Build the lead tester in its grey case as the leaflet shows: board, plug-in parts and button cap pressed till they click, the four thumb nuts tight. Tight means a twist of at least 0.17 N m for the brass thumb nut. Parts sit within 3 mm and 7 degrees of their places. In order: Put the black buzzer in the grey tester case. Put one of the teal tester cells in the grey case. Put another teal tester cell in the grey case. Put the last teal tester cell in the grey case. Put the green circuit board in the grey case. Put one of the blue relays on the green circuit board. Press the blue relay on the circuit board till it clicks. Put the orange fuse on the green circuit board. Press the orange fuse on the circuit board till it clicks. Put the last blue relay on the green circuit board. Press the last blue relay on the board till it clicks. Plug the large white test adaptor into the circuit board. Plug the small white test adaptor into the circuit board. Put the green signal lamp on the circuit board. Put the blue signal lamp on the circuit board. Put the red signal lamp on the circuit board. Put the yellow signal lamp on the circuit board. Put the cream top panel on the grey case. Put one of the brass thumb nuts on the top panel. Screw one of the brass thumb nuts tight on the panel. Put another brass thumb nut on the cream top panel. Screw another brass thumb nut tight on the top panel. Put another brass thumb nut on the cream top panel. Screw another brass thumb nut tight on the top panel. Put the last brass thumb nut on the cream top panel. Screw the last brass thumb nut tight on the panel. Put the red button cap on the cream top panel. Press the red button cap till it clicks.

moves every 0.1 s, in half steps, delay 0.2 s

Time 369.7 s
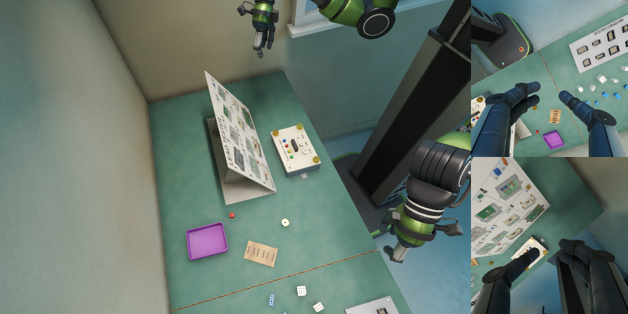C559 R509648442500600500542500591029t500476645i512523646m488523647e593630446 L573669291500600500477500403029t500523645i512478647m488477647e649628353

L435546539500388500500
L435546539501382503500
L438544538498386515500
L444544536498390531500
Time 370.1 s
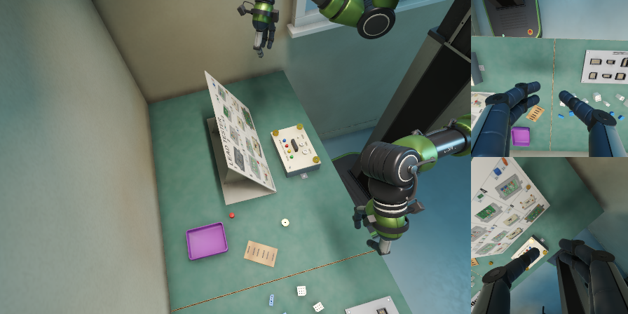C559 R510648442500600500542500591029t500476645i512523646m488523647e593630446 L562677297499600500536500407029t500523645i512478647m488477647e636630345

L449542535499394546500
L455540534505396554500
L458536531512394554500
L460534528522392550500
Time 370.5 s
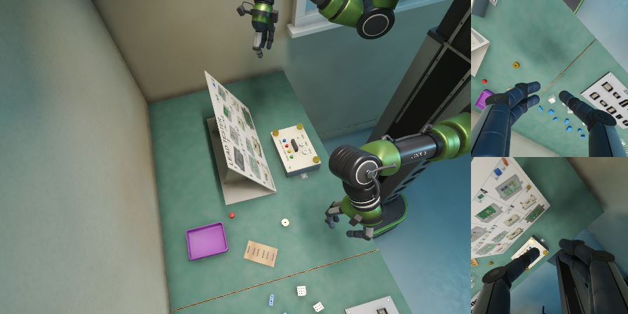C559 R509648442500600500542500591029t500476645i512523646m488523647e593630446 L552684303479597493583514447029t500523645i512478647m488477647e631630344

L461530523529388538500
L462528522534386529500
L460526521539386516500
L462528522541386506500
